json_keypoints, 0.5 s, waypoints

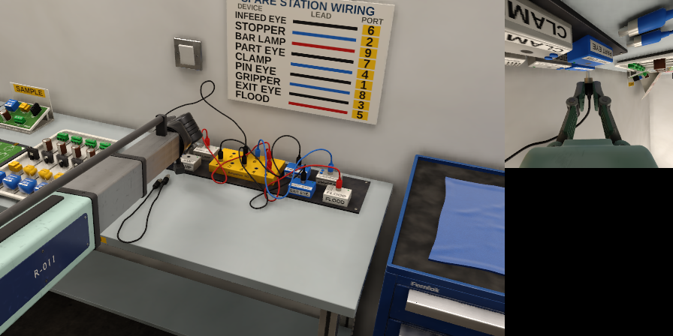R 946 252 81, 56 67 -49, -76 65 1, 13. Base. Camera -130 -475 753, 79 33 -52, 39 -92 1
{"arm": {"points": [878.6, 171.8, 140.1, 958.4, 241.1, 80.7, 932.8, 262.7, 81.0]}, "base": [0.0, 0.0, 0.000]}

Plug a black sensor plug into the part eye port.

{"arm": {"points": [878.0, 171.9, 137.5, 952.6, 245.4, 78.1, 937.3, 258.4, 78.3]}}
